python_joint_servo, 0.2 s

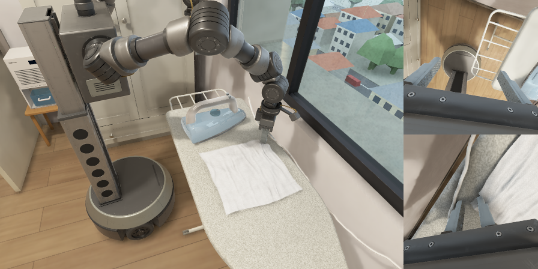R joints -56 143 12 81 -37 34 -6, 561 -516 905, 0 0 -100, -67 -74 0, 26. L joints 146 -11 -133 98 -27 47 -155, 456 -28 1081, 0 0 -100, 0 -100 0, 110. Torso joints 685. Camera 94 -1071 1530, 27 70 -67, 93 -36 -1
right.servo_j([-0.984, 2.502, 0.208, 1.413, -0.637, 0.590, -0.096])
right.gripper.move(0.026)
left.servo_j([2.542, -0.194, -2.314, 1.712, -0.469, 0.822, -2.698])
left.gripper.move(0.110)
torso.move(0.685)

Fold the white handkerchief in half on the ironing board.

right.servo_j([-0.987, 2.483, 0.230, 1.437, -0.657, 0.559, -0.101])
left.servo_j([2.544, -0.194, -2.314, 1.711, -0.469, 0.825, -2.698])
torso.move(0.684)
